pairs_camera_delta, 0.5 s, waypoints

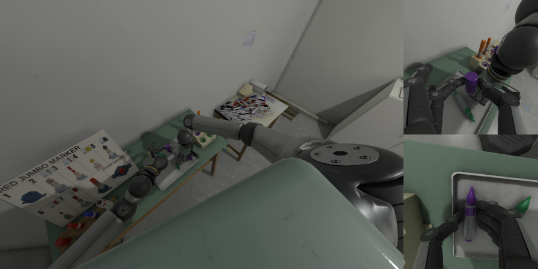R -95 127 863, -6 51 86, -60 67 -44, 26, tips 0 -22 145, 23 21 147, 0 21 147, -23 21 147. L -173 73 686, 21 -49 84, 98 8 -19, 18, tips 0 19 145, 23 -77 145, 0 -16 146, -23 -77 145. Base. Camera 805, 0 -57 -82

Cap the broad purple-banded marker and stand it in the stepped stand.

R: position x=+0 y=+0 z=+0 grip=-11 thumb thumb_x=+0 thumb_y=+2 thumb_z=+0 index index_x=+0 index_y=-3 index_z=-1 middle middle_x=+0 middle_y=-8 middle_z=+0 ring ring_x=+0 ring_y=-8 ring_z=+0 | L: position x=+0 y=+0 z=+0 grip=-15 thumb thumb_x=+0 thumb_y=-13 thumb_z=-5 index index_x=+0 index_y=+0 index_z=+0 middle middle_x=+0 middle_y=+21 middle_z=-9 ring ring_x=+0 ring_y=+0 ring_z=+0 | base forward=+0 left=+0 turn_left=+0.0
